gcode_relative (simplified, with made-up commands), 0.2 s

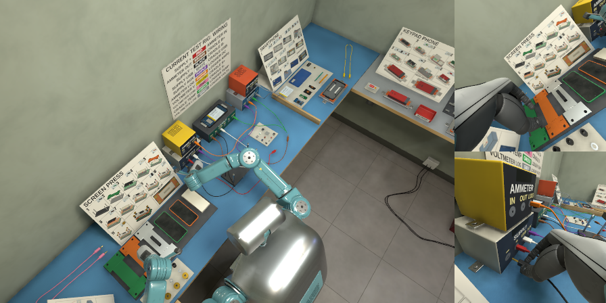R 711 -141 41, 54 4 -84, 7 -100 -1, 0, tips 16 36 124, 16 58 125, 7 45 63. L 470 309 224, 1 -3 -100, -100 -7 0, 11, tips 15 -28 124, 15 -65 126, 6 -43 74. Base. Camera 51 343 1474, 34 -41 -85, -77 -63 -1

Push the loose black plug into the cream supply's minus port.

T1 G91 G1 X6.1 Y0.2 Z-1.1 A0.0 B0.0 C-1.0 S0.1
